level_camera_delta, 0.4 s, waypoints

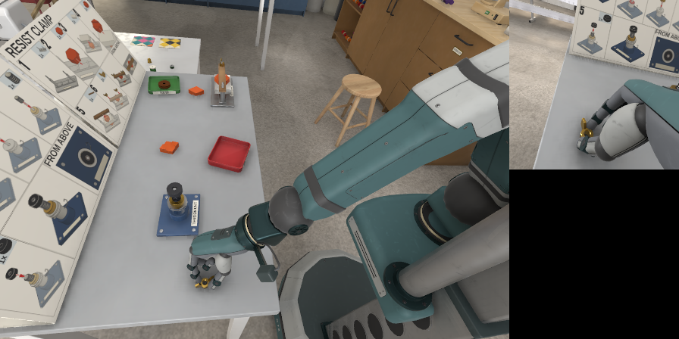R -39 523 155, -13 91 -39, -95 0 31, 6, tips 15 31 125, 16 60 125, 6 44 74. Base. Camera 539, 9 75 65, 99 -11 0

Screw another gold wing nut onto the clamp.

R500501499500500500494t500512497i502491497m500500495 B500500500
